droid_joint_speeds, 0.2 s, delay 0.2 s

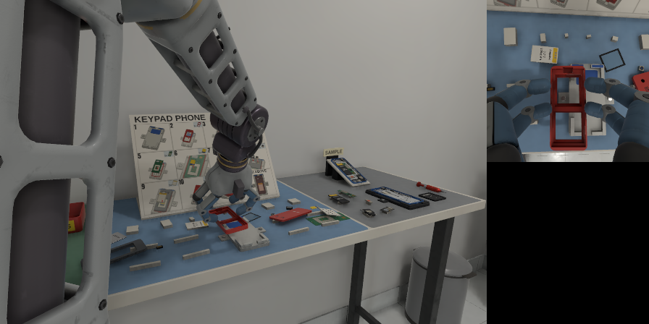R joints -5 5 117 29 37 25, 831 114 62, 37 32 -87, 74 -67 7, 39, tips 18 -28 130, 18 28 131, -18 30 131, -18 -30 131. Torso joints 198. Base. Camera 279 -164 323, 90 37 -23, 38 -92 0

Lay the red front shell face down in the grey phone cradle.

[0.04, 0.11, -0.01, 0.11, -0.08, -0.12, 0.69, 0.000, 0.000, 0.000, 0.000, 0.000, 0.000, 0.000, -0.005, -0.005, 0.000, 0.005, -0.005, 0.000, 0.000, 0.000, 0.00]
